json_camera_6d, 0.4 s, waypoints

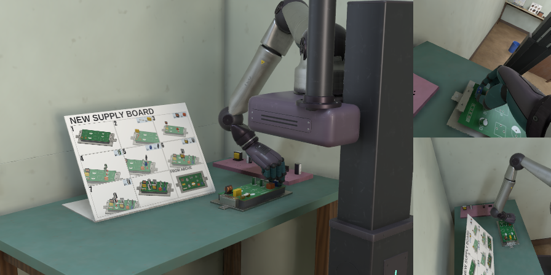R 210 134 1733, 21 88 42, 74 14 -66, 5, tips 16 33 123, 16 61 125, 7 44 63, -10 43 56, -22 42 51. Base. Camera 513, 0 -98 -20
{"arm": {"position": [0.210, 0.134, 1.733], "rotation": [0.637, -0.450, 0.626, 0.742, 0.135, -0.657], "gripper": 0.005, "thumb": [0.016, 0.033, 0.123], "index": [0.016, 0.061, 0.125], "middle": [0.007, 0.044, 0.063], "ring": [-0.010, 0.043, 0.056], "little": [-0.022, 0.042, 0.051]}, "base": [0.000, 0.000, 0.000]}

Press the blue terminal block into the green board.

{"arm": {"position": [0.210, 0.129, 1.732], "rotation": [0.640, -0.443, 0.627, 0.740, 0.138, -0.658], "gripper": 0.000, "thumb": [0.020, 0.069, 0.105], "index": [0.024, 0.023, 0.103], "middle": [0.007, 0.044, 0.064], "ring": [-0.011, 0.043, 0.056], "little": [-0.021, 0.042, 0.051]}, "base": [0.000, 0.000, 0.000]}
